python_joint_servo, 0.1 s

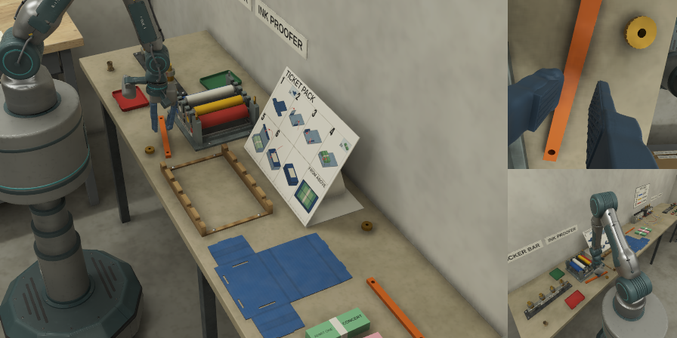R joints 20 36 131 -2 18 -93, 379 -130 52, -9 2 -100, -96 27 9, 27. Torso joints 275. Base. Camera -192 -1928 1324, 36 70 -61, 89 -46 -1
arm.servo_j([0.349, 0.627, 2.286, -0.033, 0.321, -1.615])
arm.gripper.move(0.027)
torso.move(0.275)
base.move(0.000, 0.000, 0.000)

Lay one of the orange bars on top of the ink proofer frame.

arm.servo_j([0.334, 0.693, 2.224, -0.031, 0.359, -1.607])
arm.gripper.move(0.022)
